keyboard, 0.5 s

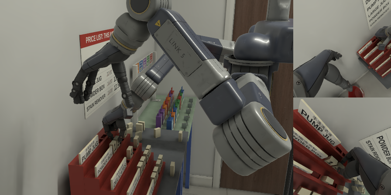R -110 443 944, 5 97 23, -97 0 23, 3, tips 15 33 125, 16 58 126, 7 45 64, -10 42 57, -22 41 52. L -93 199 628, 0 100 0, 92 0 -39, 96, tips 15 12 123, 21 -106 124, 4 -106 125, -13 -107 122, -28 -104 102. Base. Camera 610, 0 30 96, 100 0 0

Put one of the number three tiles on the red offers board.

R> r6 w1 z10 thumb 0 -9 1 index -2 11 1 middle 0 1 3 ring 0 0 2 little 0 -1 2
